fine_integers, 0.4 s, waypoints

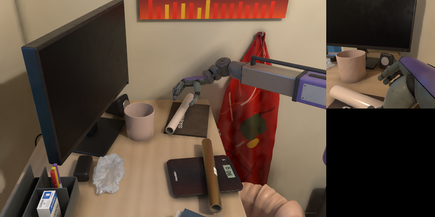R 430 665 84, -57 39 -72, 30 92 26, 55, tips 15 12 122, 21 82 123, 4 83 123, -13 83 120, -27 84 106. Camera -685 787 699, 86 -3 -51, -3 -100 0
42985,66509,8397,-2595,-24152,-4568,5527,1466,1211,12231,2063,8205,12343,350,8271,12298,-1252,8299,11954,-2748,8444,10570

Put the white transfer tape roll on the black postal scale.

44718,66699,8136,-2634,-24192,-4594,5585,1472,1219,12233,2057,8258,12340,353,8289,12300,-1249,8318,11955,-2740,8415,10572
